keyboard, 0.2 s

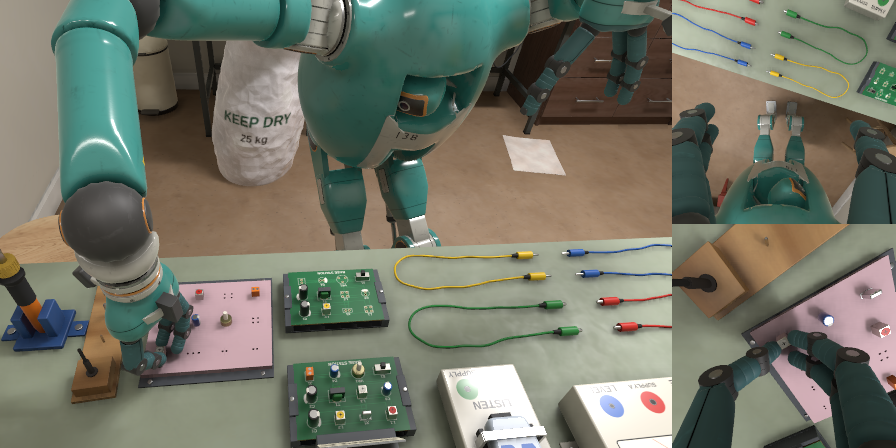R -186 517 314, 0 100 7, 33 -6 94, 6, tips 0 -12 146, 12 12 147, -12 11 147. L 326 250 536, 0 100 0, -93 0 -37, 126, tips 0 75 145, 12 -74 147, -12 -74 147. Camera 547, 4 68 74, 100 -7 0

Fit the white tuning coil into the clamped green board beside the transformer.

R> r1 x5 middle 0 -5 0
